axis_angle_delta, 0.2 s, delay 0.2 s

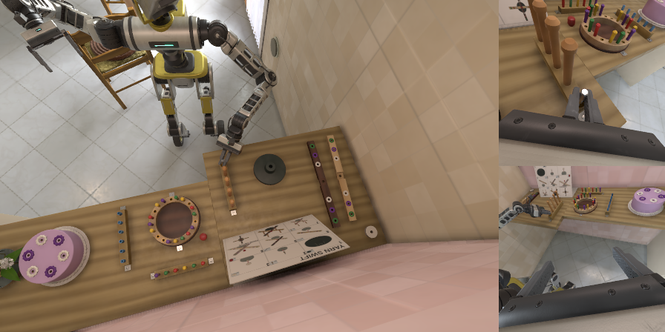R 218 -351 339, 64 47 -61, 60 -80 1, 110. L 557 212 61, 67 -41 -62, -52 -86 0, 11. Base. Camera 934 248 1094, -32 8 -94, 8 100 6

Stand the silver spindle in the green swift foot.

right position: 0.0 0.0 0.0
left position: 0.0 0.0 3.3; rotation: -0.20 -0.88 0.42 0.1; gripper: 0.0
